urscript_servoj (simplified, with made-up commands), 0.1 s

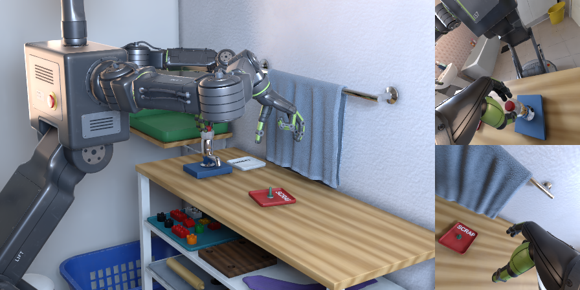R joints 110 82 -103 129 -117 79 -111, 420 -351 223, -1 1 -100, 94 -33 -1, 93, tips 15 -7 124, 24 101 125, 7 101 126, -10 40 66, -22 39 60. L joints 85 14 -87 55 119 -103 -110, 486 67 156, 0 1 -100, 91 42 1, 31, tips 16 -23 124, 24 -69 125, 6 -70 125, -10 -42 58, -22 -41 53. Torso joints 374. Base. Camera -691 -1605 681, 57 78 -28, 81 -59 0
right: servoj([1.9145, 1.4330, -1.7909, 2.2513, -2.0443, 1.3753, -1.9446])
right: rq_move(9)
right: set_thumb([0.015, -0.007, 0.124])
right: set_index([0.024, 0.101, 0.125])
right: set_middle([0.007, 0.101, 0.126])
right: set_ring([-0.010, 0.040, 0.066])
right: set_little([-0.022, 0.039, 0.060])
left: servoj([1.4910, 0.2423, -1.5142, 0.9663, 2.0801, -1.8054, -1.9169])
left: rq_move(172)
left: set_thumb([0.016, -0.023, 0.124])
left: set_index([0.024, -0.069, 0.125])
left: set_middle([0.006, -0.070, 0.125])
left: set_ring([-0.010, -0.042, 0.058])
left: set_little([-0.022, -0.041, 0.053])
set_torso([0.374])
set_base([0.000, 0.000, 0.0000])

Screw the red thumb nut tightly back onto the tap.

right: rq_move(10)
right: set_ring([-0.010, 0.040, 0.065])
right: set_little([-0.021, 0.039, 0.060])
left: servoj([1.4887, 0.2490, -1.5098, 0.9728, 2.0821, -1.7938, -1.8932])
left: rq_move(168)
left: set_thumb([0.015, -0.023, 0.124])
left: set_index([0.024, -0.071, 0.125])
left: set_middle([0.007, -0.070, 0.125])
left: set_ring([-0.010, -0.041, 0.061])
left: set_little([-0.022, -0.040, 0.056])
set_base([0.000, 0.000, -0.0004])
